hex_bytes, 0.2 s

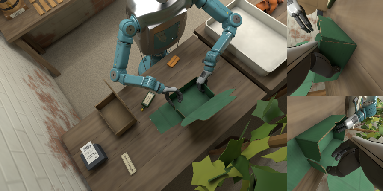R 85 1032 345, 35 65 -68, 86 7 51, 30, tips 15 24 124, 21 69 125, 4 69 125. L 287 1120 463, 28 84 -47, 80 7 60, 3, tips 13 -39 123, 22 -56 124, 5 -58 124. Base. Camera 1927, -11 93 36, 99 11 0

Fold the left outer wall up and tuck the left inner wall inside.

800800800800800800AF780080080080080080080080080083E80885C800800800FFF800800800800800800800800800800800800
